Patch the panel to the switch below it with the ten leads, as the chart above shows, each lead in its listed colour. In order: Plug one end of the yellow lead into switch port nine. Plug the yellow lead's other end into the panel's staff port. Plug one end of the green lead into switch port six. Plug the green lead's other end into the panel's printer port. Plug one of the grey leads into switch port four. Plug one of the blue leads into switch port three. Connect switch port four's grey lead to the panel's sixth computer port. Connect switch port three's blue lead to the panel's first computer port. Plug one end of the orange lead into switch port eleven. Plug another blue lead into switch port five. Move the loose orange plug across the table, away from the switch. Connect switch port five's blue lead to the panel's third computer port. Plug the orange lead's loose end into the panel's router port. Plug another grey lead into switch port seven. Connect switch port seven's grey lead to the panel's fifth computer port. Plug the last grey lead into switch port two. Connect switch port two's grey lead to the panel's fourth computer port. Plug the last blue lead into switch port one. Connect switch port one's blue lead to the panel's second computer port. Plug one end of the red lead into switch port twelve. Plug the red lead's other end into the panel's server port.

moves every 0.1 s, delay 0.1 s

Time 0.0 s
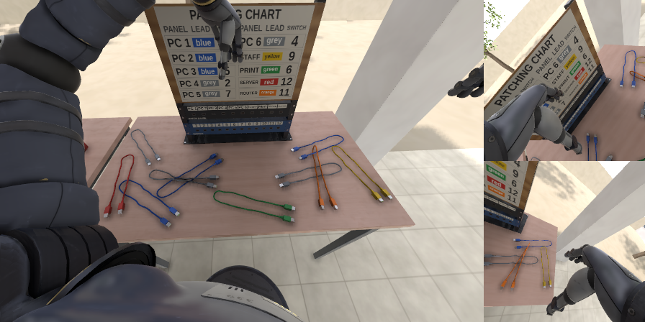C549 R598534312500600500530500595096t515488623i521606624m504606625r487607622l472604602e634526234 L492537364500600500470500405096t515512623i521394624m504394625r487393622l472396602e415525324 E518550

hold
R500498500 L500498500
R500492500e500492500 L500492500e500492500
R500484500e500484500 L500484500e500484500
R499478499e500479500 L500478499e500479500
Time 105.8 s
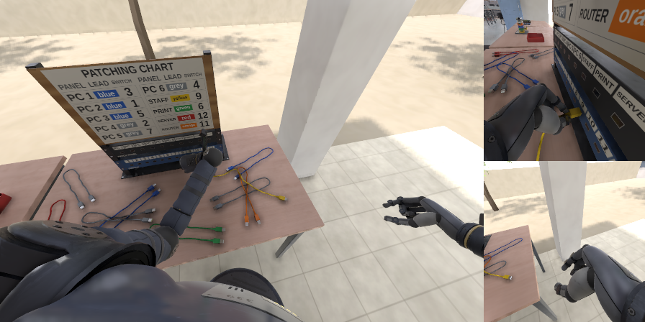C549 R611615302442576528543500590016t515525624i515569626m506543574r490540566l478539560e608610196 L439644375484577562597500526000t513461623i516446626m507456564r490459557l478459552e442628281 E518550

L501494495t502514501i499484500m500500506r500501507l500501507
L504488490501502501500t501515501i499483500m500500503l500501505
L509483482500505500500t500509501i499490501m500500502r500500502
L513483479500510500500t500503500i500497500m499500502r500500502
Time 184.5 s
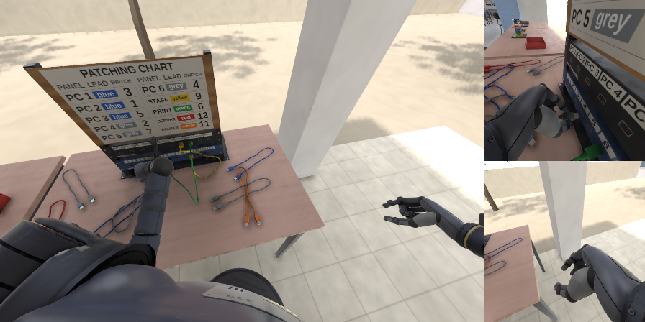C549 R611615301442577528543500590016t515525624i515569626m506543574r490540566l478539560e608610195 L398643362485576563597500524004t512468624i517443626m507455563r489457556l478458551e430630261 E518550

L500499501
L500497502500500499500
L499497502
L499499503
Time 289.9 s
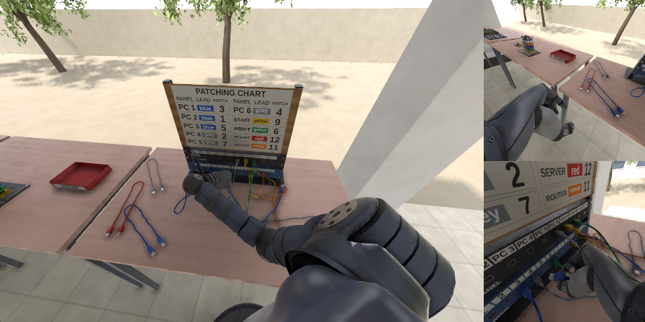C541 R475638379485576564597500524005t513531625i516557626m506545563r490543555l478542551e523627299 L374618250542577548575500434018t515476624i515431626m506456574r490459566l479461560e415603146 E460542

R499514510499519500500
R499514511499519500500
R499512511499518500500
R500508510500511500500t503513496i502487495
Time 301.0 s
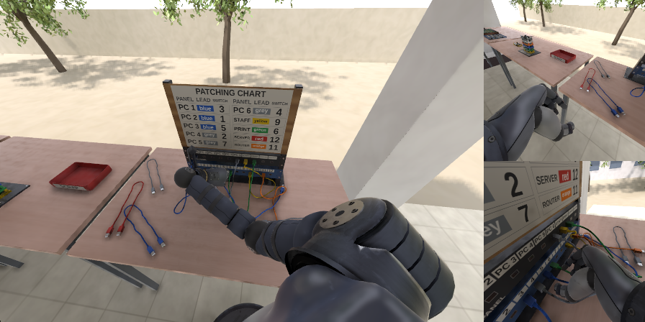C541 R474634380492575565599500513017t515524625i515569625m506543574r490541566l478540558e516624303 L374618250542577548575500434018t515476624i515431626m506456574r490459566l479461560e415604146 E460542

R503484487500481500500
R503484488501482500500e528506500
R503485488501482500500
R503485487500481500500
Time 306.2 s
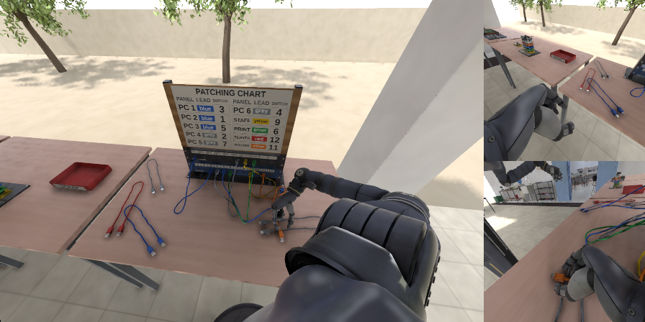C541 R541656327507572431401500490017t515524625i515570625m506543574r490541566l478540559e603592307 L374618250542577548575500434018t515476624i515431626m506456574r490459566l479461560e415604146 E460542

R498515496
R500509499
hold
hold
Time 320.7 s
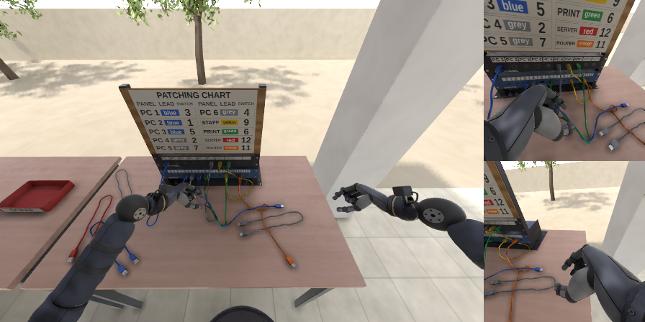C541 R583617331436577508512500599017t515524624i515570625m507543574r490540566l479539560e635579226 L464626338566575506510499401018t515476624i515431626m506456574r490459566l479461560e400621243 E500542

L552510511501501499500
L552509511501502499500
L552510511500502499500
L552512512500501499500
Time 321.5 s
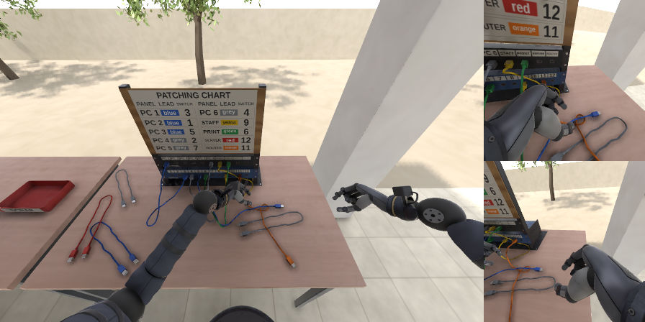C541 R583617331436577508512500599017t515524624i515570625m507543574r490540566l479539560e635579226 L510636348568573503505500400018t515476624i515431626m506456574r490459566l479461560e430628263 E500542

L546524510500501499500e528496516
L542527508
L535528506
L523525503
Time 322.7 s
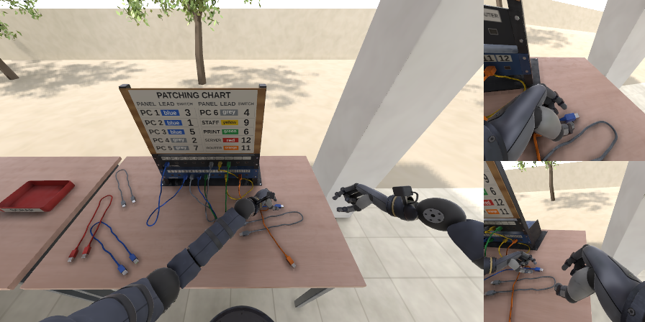C541 R583617331436577508512500599017t515524624i515570625m507543574r490540566l479539560e635579226 L539657355569572502503500400018t515476624i515431626m506456574r490459566l479461560e449626271 E500542

L504515502e501497505
L500510500e501500500
Le500500499
hold
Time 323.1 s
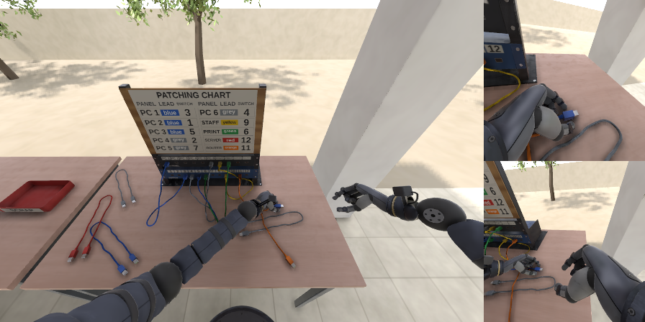C541 R583617331436577508512500599017t515524624i515570625m507543574r490540566l479539560e635579226 L540662356570572502503500400017t516475624i515430626m506456574r490459566l479461560e450624274 E500542

hold
Lt499496500i500505500
hold
Lt499495500i500506500
Lt499495500i500506500
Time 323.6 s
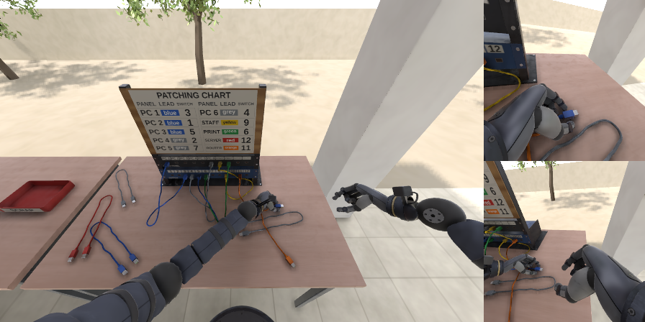C541 R583617331436577508512500599017t515524624i515570625m507543574r490540566l479539560e635579226 L540662356569572502503500400014t516473625i516433626m506456574r490459566l479461560e450625274 E500542

Lt499495500i500506500
Lt499495500i500507500
Lt499495500i501507500
Lt499497500i500503499
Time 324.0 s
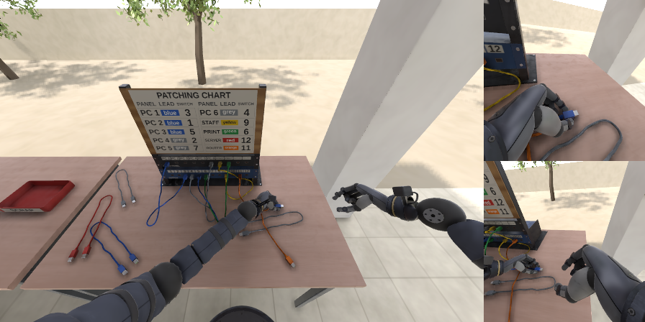C541 R583617331436577508512500599017t515524624i515570625m507543574r490540566l479539560e635579226 L540662356569572502503500400006t516469625i516439626m506456574r490459566l479461560e450625274 E500542

Lt500491497i502511496m500500499r500500499l500500499
Lt500483494i503519493m500500497r500500497l500500497
Lt501477492i504524491
L500501500t501478492m500500497r500500497
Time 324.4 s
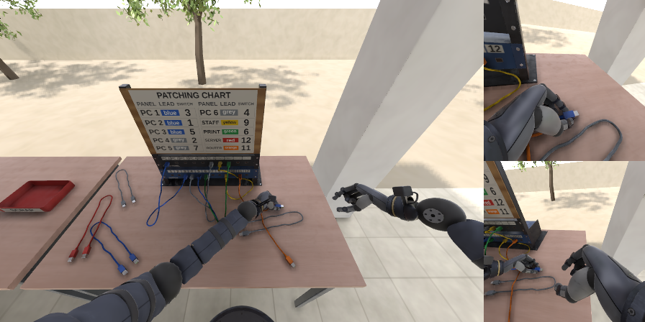C541 R583617331436577508512500599017t515524624i515570625m507543574r490540566l479539560e635579226 L540662356569572502503500400004t516468625i516442626m506456573r490459565l479461558e450625274 E500542

Lm500500497r500500497l501499498
Lm500500497l501499498
Lm500500497r500500497l501499498
Lm500500497l500500498
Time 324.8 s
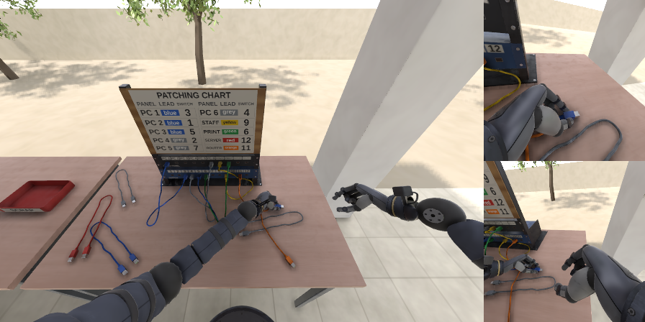C541 R583617331436577508512500599017t515524624i515570625m507543574r490540566l479539560e635579226 L540662356569572502503500400003t516467625i517442626m506456569r490460561l479460555e450625274 E500542

Lm500500497r500499497l500500498
L500499500
L498490499500499500500m500500497r500499497l500499498
L495478497500498500500t500481494i502520492
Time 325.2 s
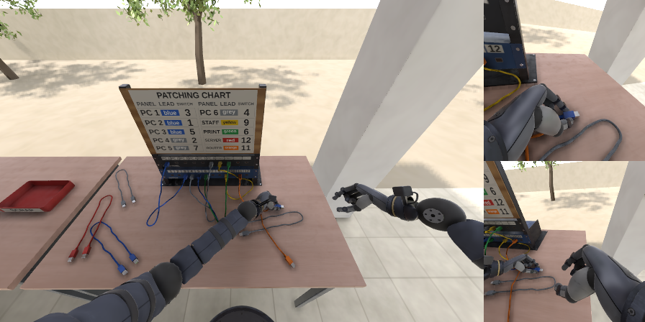C541 R583617331436577508512500599017t515524624i515570625m507543574r490540566l479539560e635579226 L540662356569572502503500400003t516467625i517442626m507456566r490459558l479460553e450625274 E500542

L487467490500493500500t500487496i501514495m500499498r500499498
L477462484500486501500t501489497i502512496m500499498l500499499e493513475
L469463481500483501500t501488497i502513496m500499499r500499499e487512476
L464466480500482501500t502485496i503515495e477506485
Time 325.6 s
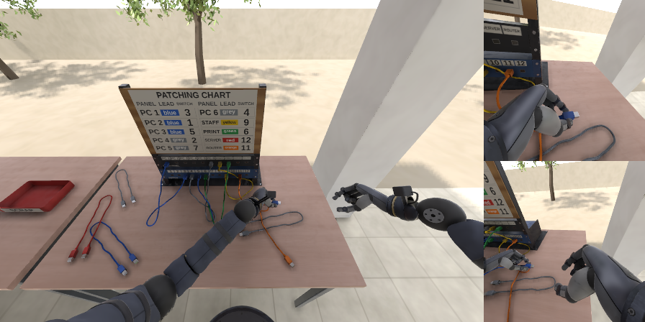C541 R583617331436577508512500599017t515524624i515570625m507543574r490540566l479539560e635579226 L533647351568573512518500402005t515468625i516442626m507455563r490458556l478458551e448628267 E500542

L460472480500482501500t502483495i503517494e473503490
L459475481500482500500t502481494i503519493e472501493
L457478482499482500500t502480493i503521491e476501492
L456480484499482501500t503478492i504523490e480500491
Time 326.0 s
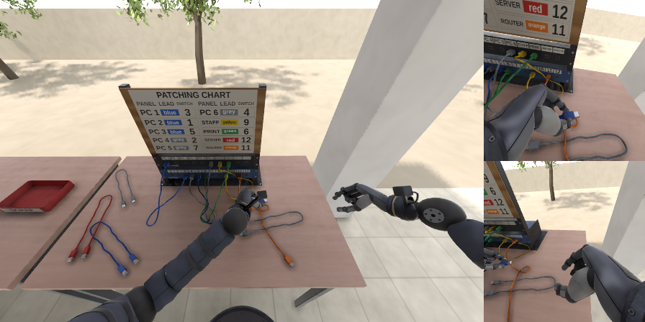C541 R583617331436577508512500599017t515524624i515570625m507543574r490540566l479539560e635579226 L516635343562573530544500410004t515467625i516442626m507455563r490458556l478458551e437630261 E500542

L454482487499482501500e484501488
L453484490499482501500i504522491e488502487
L451485493499482501500e490502488
L451486496500482501500e491501491
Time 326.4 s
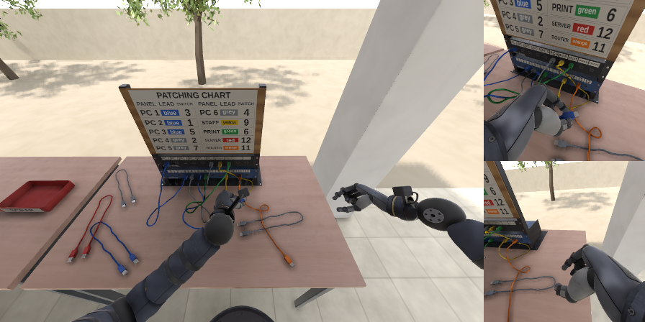C541 R583617331436577508512500599017t515524624i515570625m507543574r490540566l479539560e635579226 L495628338551574544566500425004t515467625i516442626m507455563r490458556l478458551e430630256 E500542

L451488500500481501500e492500494
L451489503499481501500e493499498
L452488508499482501500e494497503
L452489512499482501500e496497507
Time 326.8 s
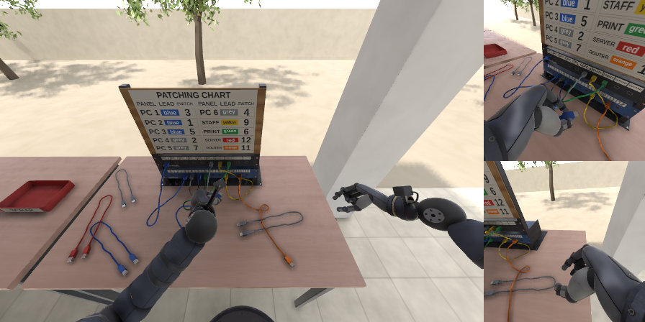C541 R583617331436577508512500599017t515524624i515570625m507543574r490540566l479539560e635579226 L473622339536575556584500446004t515467625i516442626m507455563r490458556l478458551e426630253 E500542

L454489517499482501500t502481494i504519493e499496513
L457488522499482501500t501487496i502514495r499499500e501494519
L460488527499482501500t500489497i501512496e504492524
L462489530499481500500t501489497e505491528
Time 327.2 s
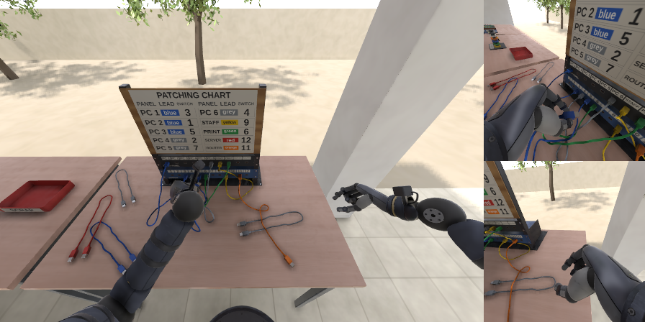C541 R583617331436577508512500599017t515524624i515570625m507543574r490540566l479539560e635579226 L453617347519576562595500470004t515467625i517442626m507455563r490457556l478458551e425629258 E500542

L465491534499481500500t501487497i502513496
L468495538499483501500t501488496i502512496
L474505540500487501500t501487496i502513496
L480515539500491500500t501485496i502515495e503489519
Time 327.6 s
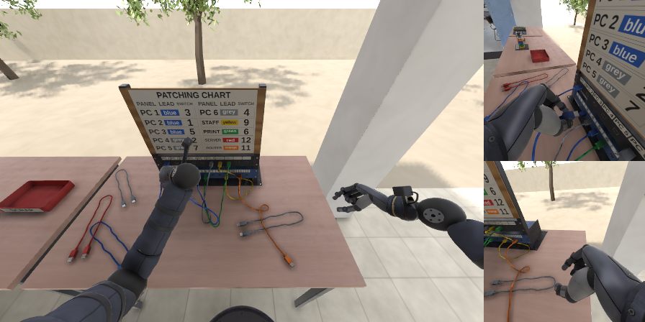C541 R583617331436577508513500599017t515524624i515570625m507543574r490540566l479539560e635579226 L437614362502577564600500496005t515468625i516442626m507455563r489457556l478458551e428624271 E500542

L489523532t501483495i503517494e497491513
L495525525t502481494i504519493e497495507
L499517517t502479493i504521492
L501505512t502478492i503523490
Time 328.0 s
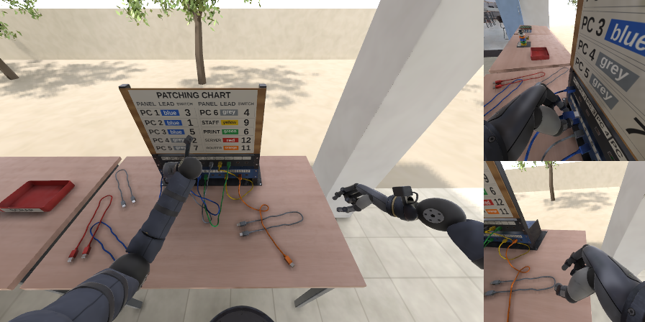C541 R583617331436577508512500599017t515524624i515570625m507543574r490540566l479539560e635579226 L432624376499577564600500502004t515467625i518442627m507455563r489457556l478458551e428620278 E500542

L501500507t502481493i500519492
L500500504t503487496i498514495
Lt504489497i498511496
L500500500
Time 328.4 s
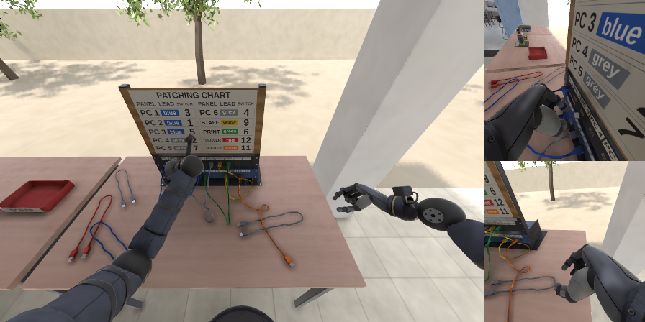C541 R583617331436577508512500599017t515524624i515570625m507543574r490540566l479539560e635579226 L432624379499577564600500502004t514468625i517442627m507455563r489457556l478458551e429619280 E500542

hold
hold
hold
hold
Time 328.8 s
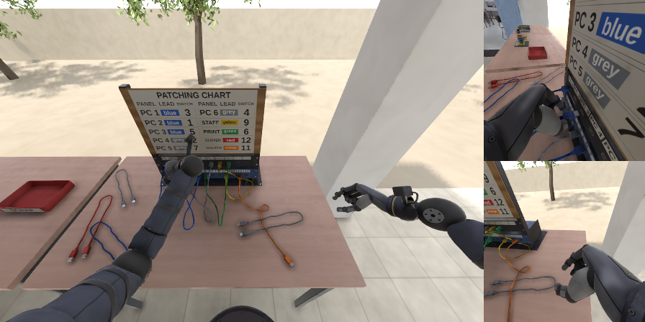C541 R583617331436577508512500599017t515524624i515570625m507543574r490540566l479539560e635579226 L433624379499577564600500502005t516468625i516442626m507455563r489457556l478458551e429619280 E500542

L500500500
hold
hold
hold
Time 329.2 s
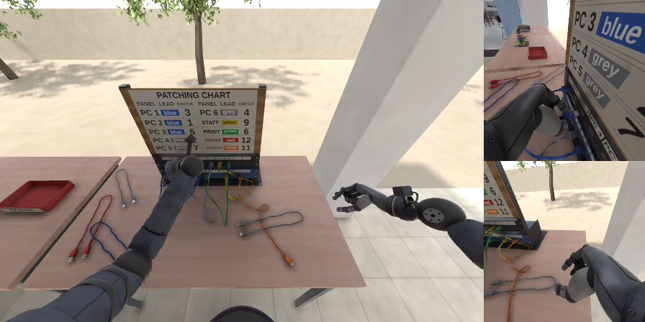C541 R583617331436577508512500599017t515524624i515570625m507543574r490540566l479539560e635579226 L433624379499577564600500502005t516468625i516442626m507455563r489457556l478458551e429619280 E500542

hold
hold
Lt500488497
hold
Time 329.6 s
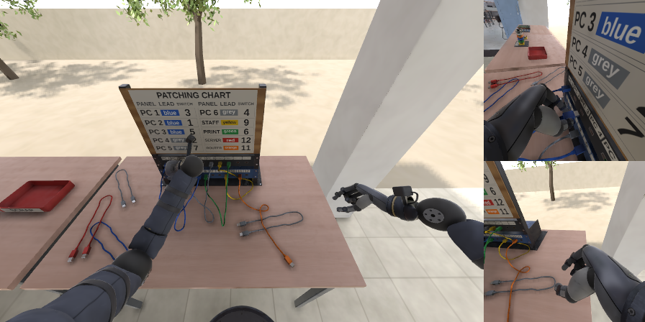C541 R583617331436577508512500599017t515524624i515570625m507543574r490540566l479539560e635579226 L433624379499577564600500502005t516468625i516442626m507455563r489457556l478458551e429619280 E500542

hold
hold
hold
hold
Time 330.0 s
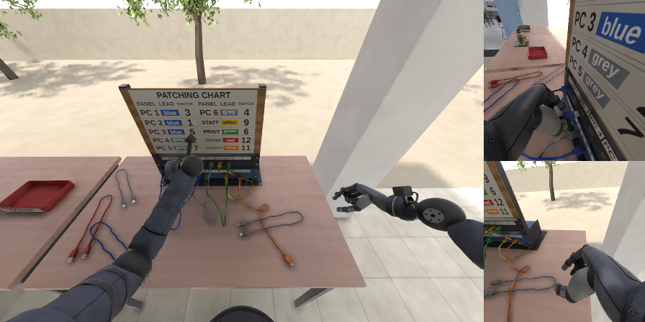C541 R583617331436577508512500599017t515524624i515570625m507543574r490540566l479539560e635579226 L433624379499577564600500502005t515468625i516442626m507455563r489457556l478458551e429619280 E500542

hold
hold
L500498501
L500497502
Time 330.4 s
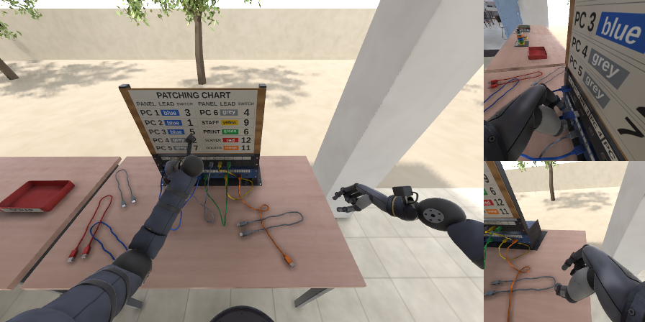C541 R583617331436577508512500599017t515524624i515570625m507543574r490540566l479539560e635579226 L433624379499577564600500502005t515468625i516442626m507455563r489457556l478458551e429619280 E500542

L501498502
L500499502
L500500503
L500500504
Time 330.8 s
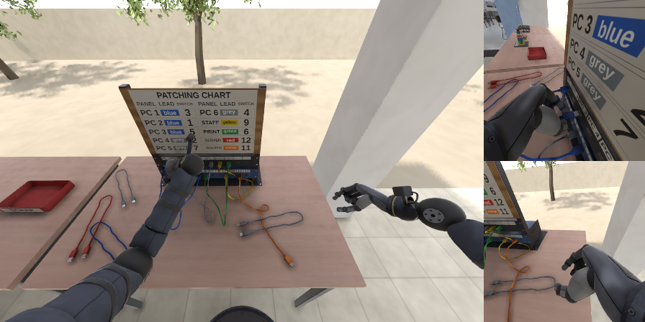C541 R583617331436577508512500599017t515524624i515570625m507543574r490540566l479539560e635579226 L433623380499577564600500502005t515468625i516442626m507455563r489457556l478458551e430619281 E500542

L500500506
L500500506
L501500506
L501500506t501487496i502513496
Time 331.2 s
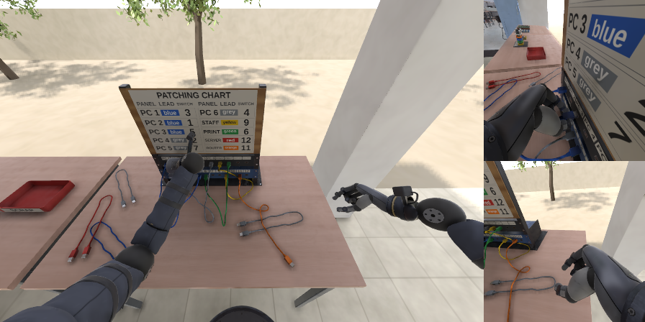C541 R583617331436577508512500599017t515524624i515570625m507543574r490540566l479539560e635579226 L433624382499577564600500502005t515468625i516442626m507455563r489457556l478458551e430618282 E500542

L501500505t502485496i503515495
Lt502483495i503517494
Lt503482494i504520492
L502501503t503481493i503522491
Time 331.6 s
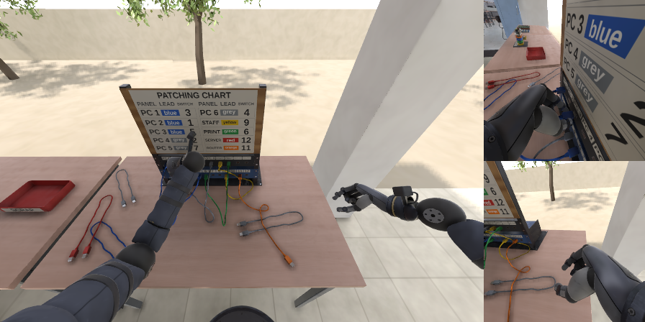C541 R583617331436577508512500599017t515524624i515570625m507543574r490540566l479539560e635579226 L433623383499577564600500502004t514467625i516441627m507455563r489457556l478458551e431617283 E500542

Lt503479492i503524490
L502500503t504479493i504523491
hold
hold
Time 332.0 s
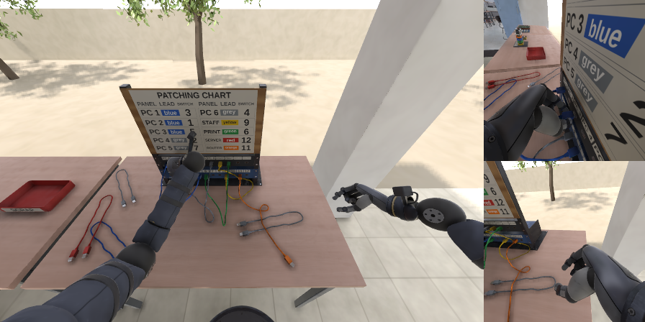C541 R583617331436577508512500599017t515524624i515570625m507543574r490540566l479539560e635579226 L433623383499577564600500502003t514466624i515441627m507455563r489457556l478458551e431617284 E500542

hold
hold
L500501501t503487496i503516495
L501501500t501497499i501504499
L501501500t500501500i500499500
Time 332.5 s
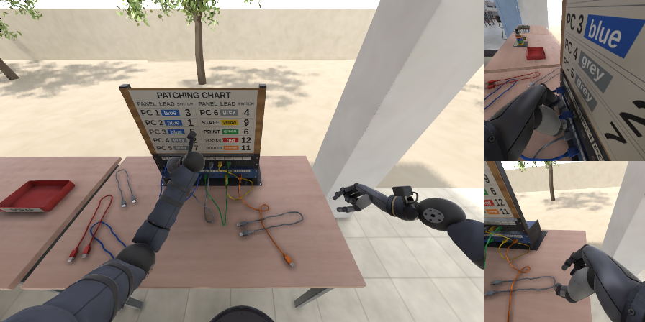C541 R583617331436577508512500599017t515524624i515570625m507543574r490540566l479539560e635579226 L433623383499577564600500502004t514466625i516441627m507455563r489457556l478458551e431617283 E500542

L501501499t499502500i499498500
L501503492501500500500t500503500i499497500
L501504485502500500500t500505500i499494499m500500501r500501501l500500501
L500503488t501504500m500502504r500502503l501502503
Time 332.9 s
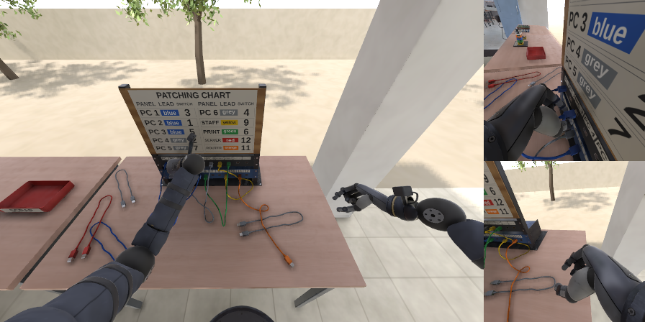C541 R583618331436577508512500599017t515524624i515570625m507543574r490540566l479539560e635579226 L433624380499576565600500502008t514469625i515437627m507455563r489457556l478458551e431618281 E500542

L500501495t501501500i500498499m500503506r501503505l501502506
Lt501499500i500501500m500500505r500501506l500501503
Li500502500m500500504r500501504l501502503
Lr500500504l501501503
